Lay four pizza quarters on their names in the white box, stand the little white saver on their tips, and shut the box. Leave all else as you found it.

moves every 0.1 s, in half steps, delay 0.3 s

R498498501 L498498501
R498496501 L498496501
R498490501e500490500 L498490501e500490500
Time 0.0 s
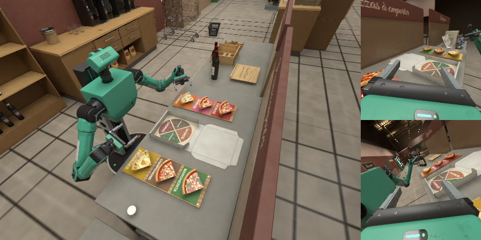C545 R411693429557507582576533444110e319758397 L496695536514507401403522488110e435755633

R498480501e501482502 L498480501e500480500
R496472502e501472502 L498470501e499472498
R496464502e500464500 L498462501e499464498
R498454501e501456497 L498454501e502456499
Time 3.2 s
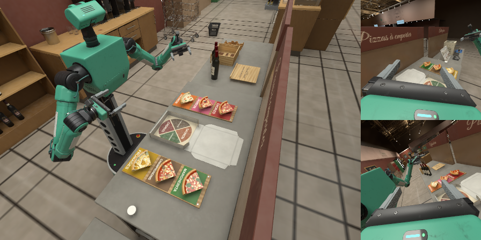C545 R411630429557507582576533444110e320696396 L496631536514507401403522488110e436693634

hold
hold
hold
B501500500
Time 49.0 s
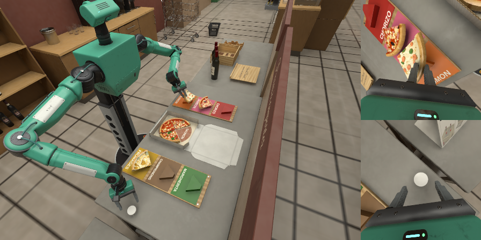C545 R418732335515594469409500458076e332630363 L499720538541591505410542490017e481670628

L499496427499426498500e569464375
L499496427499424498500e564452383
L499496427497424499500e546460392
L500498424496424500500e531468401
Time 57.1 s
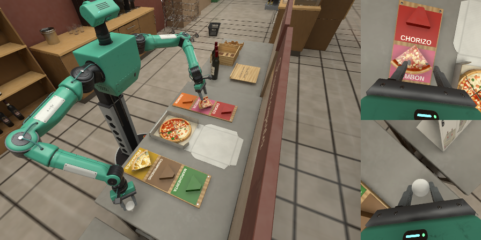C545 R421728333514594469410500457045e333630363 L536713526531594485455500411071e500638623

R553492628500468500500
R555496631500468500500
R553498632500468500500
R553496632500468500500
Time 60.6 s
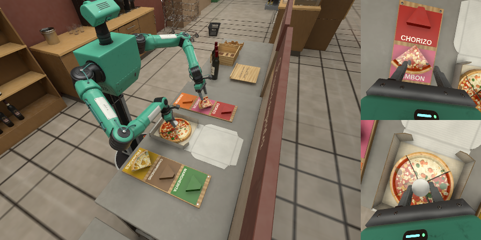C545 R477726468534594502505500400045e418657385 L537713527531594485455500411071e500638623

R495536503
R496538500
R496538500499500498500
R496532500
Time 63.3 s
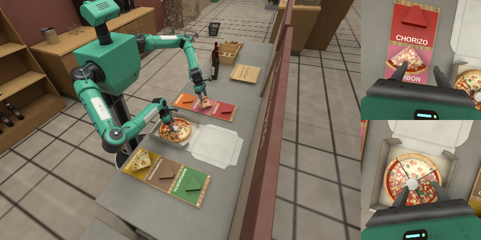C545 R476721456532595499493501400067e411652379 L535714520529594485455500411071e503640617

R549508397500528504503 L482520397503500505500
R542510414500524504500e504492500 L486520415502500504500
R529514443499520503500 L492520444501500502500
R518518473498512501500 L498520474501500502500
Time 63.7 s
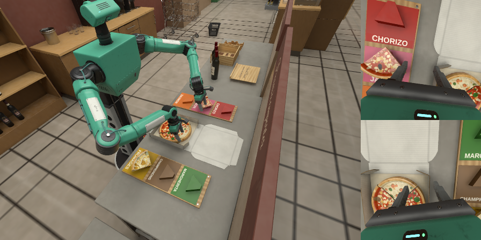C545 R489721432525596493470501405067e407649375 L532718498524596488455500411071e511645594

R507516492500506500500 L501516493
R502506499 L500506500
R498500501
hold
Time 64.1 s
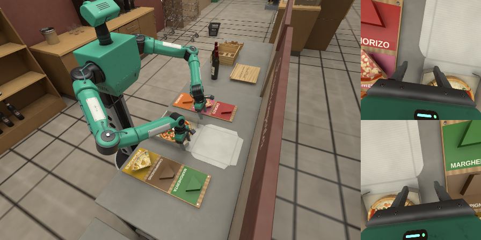C545 R496725418521597490457500410070e408648375 L531723484522597490455500411071e512649580

hold
hold
hold
hold
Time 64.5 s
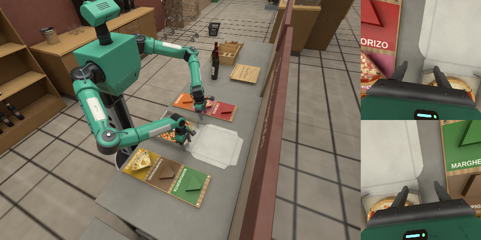C545 R497726418522597490456500410070e408649375 L531724484522597489455500411071e512650580

R499498503
hold
R499498503
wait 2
R498508501 L498510501
R498522501 L499522503
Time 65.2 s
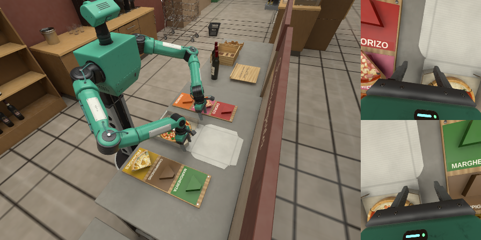C545 R497726418522597490456500410070e408649375 L531724484522597489455500411071e512650580

R497540499499502498500 L499538503
R496550500 L498548501
R493550508 L489550501
R490538516 L481538498
R484520526 L468522498
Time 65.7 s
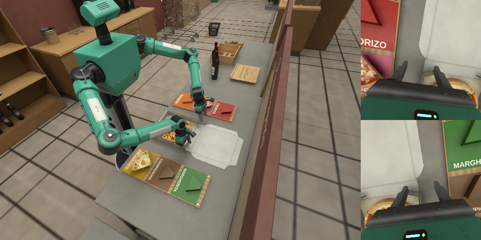C545 R497731418522597489455500411070e408651376 L531729484522597489455500411071e511652579

R477506530 L462504499
R468498530 L459498507
R463498523e494500496 L460498518
R460498514 L466498526
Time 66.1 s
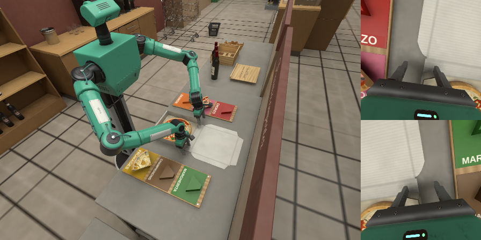C545 R495739421522597489455500411070e408656378 L528738484522597489455500411071e510657578

R458498506 L471498531e499496525
R461500497 L480498532e499494525
R467500492 L488498529e498494523
R475498490 L493498526
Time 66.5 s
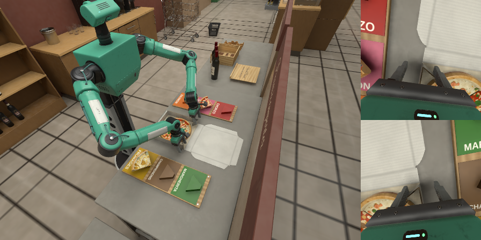C545 R488739426522597489455500411070e406656377 L520738487522597489455500411071e509657581

R482496491 L497498521
R491486496 L499486512
R500472500 L500472500
R509454500 L504454491
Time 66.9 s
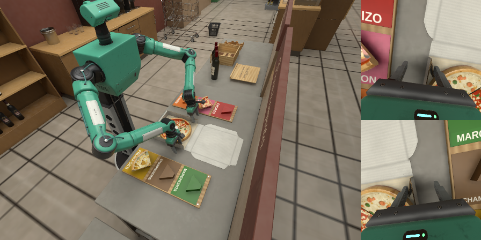C545 R481739424522597489455500411070e400656374 L517738493522597489455500411071e509656587

R520448499 L512450485
R546464486501502502500 L539464471498498501500
R576486473503504501500 L568486457498496501500
R596500460504506500500e556494528 L587500447499494503500e510496439
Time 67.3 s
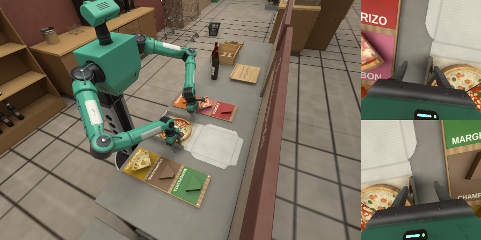C545 R481734424522597489455500411070e400654373 L518732493522597489455500411071e509654588

R605502456504506500500 L597504440497494504500e509496428
R607502455503506501500 L599504439497496504500
R605502456502506499500 L598504441497496504500
R604502457504504498500 L595504443496494502500
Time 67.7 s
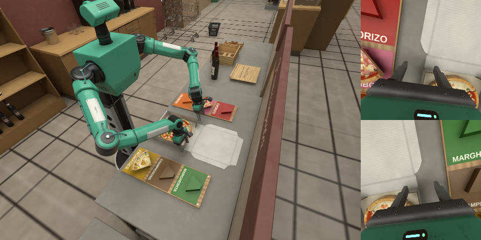C545 R496730418521597490453502412070e408651376 L531728485521597489457499410071e511652580

R598508459504504498500 L591508445498494501500
R579520467502504499500 L572520457498496501500
R555532477 L551532468
R528542488499502498500 L526544485
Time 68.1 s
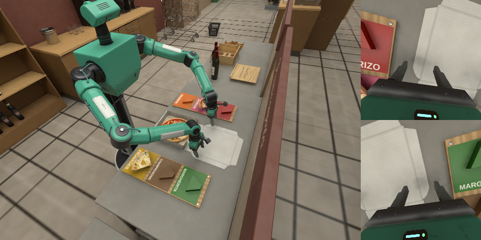C545 R519731408520598492449504414070e422652386 L552730472518598488461496408071e511652563

R508546498 L507546496
R496540500 L497538504
R496526500 L496524502
R498514501 L496516502
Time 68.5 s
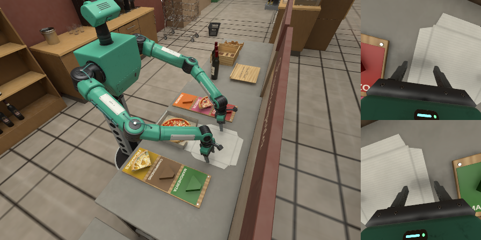C545 R532738403520598493447505415070e432655398 L565736464517598487463495407071e508655547

R497512504 L496512502
R496506502 L496506502
hold
hold
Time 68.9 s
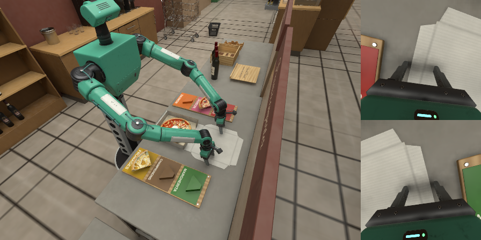C545 R532744403520598493447505415070e433658401 L565743464517598487463495407071e506659545

R498500505 L496500497
R500496509 L495498494
R503496514 L492496488
R505496513 L491496487
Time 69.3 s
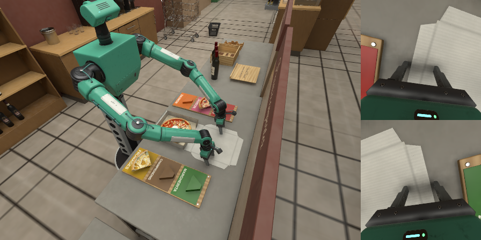C545 R532745403521598492447505415070e433659401 L565743464518598488463495407071e505659544

R503496510 L491496491
R501496511 L492496493
R501492511503500496500 L492492493496500500500
R500488509504498494500 L493488495494500501500
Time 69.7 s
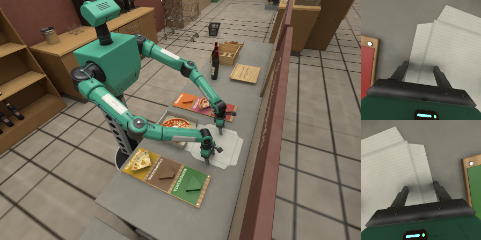C545 R533745405520598493447505415070e434659402 L564743462518598488463495407071e505659543

R500482509507498492500 L493482495489500501500
R500478509509498491500 L491478496487502502500
R498474510511498495500 L491476496489502505500
R498472510513496498500 L491474496491504509500
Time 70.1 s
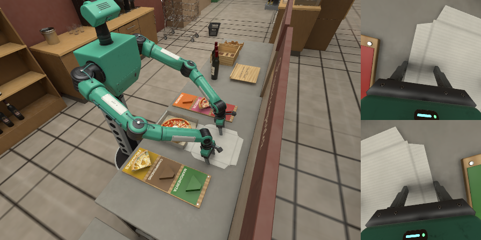C545 R533744405522597493447506415071e433658401 L564743462518597487463494407072e505659544

R499470512516494505500 L489470496495506516500
R497468513519492511500 L489468496497508521500
R496466513520490512500 L487468497498508523500
R495466512521490510500 L485466496497510524500
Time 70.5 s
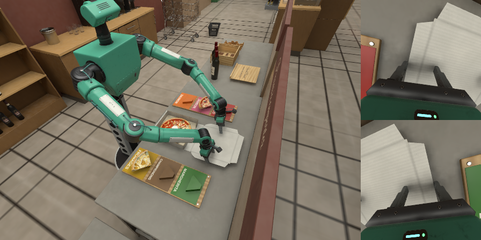C545 R533740405525597500449513415071e430658397 L563738462515597480462487408072e507658549

R493466513519490506500 L485468496494510519500
R493468513518488500500 L486468498489512514500
R491470513518484491500 L484472499483516511500
R489472514521478485500 L482474500475522508500
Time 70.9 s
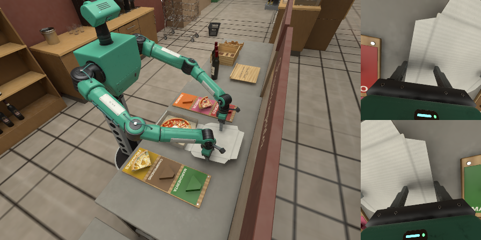C545 R532734405516598513452519414071e433655399 L562733463499598480459481411072e507656546

R487474513526474480500 L481474503469526509500
R488472513530472476500 L482474505463528512500
R488472511537474470500 L482474505455526514500
R487472509541476466500 L483474506449524515500
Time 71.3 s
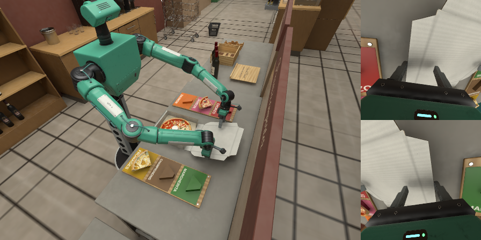C545 R530729406517595527463531412071e429656395 L561728464488595471451469419072e508656550

R485472505544478462500 L484474508443522515500
R485474505543480460500 L485476510442518514500
R487480505536488464500 L488482508451512509500
R490486503526496471493 L492486506460504505492
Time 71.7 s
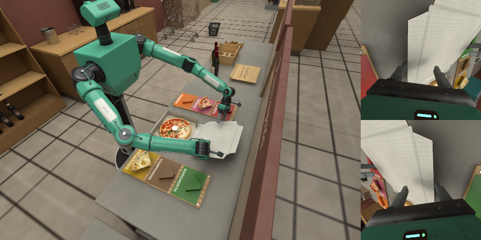C545 R527725406527581552488557419071e421661390 L559723466474581448442444442072e508661560

R495496503514508475500 L494494501469492496500
R500504504507520474491 L496504497475480490493
R503506505505526475500 L497506495478474488500
R506504504505522479500 L499504494480478492500
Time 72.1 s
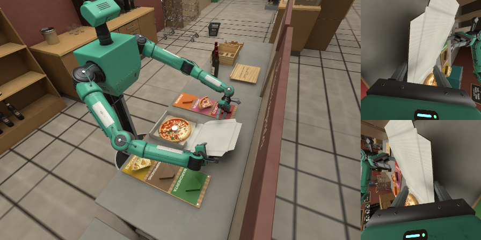C545 R525721407538557573511575435065e415669390 L557719468464557426442424471063e504669564

R504502500503514487500 L500502496488486495500
hold
hold
hold
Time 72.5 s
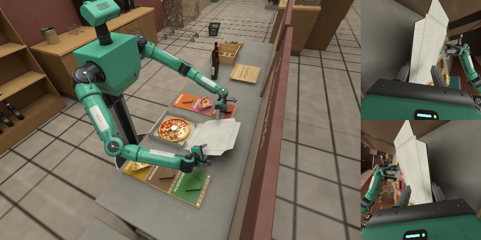C545 R526722407558545568514576437056e405678389 L557721467480545413440424474056e499678574

hold
hold
R495496503
L496496502
L496496502
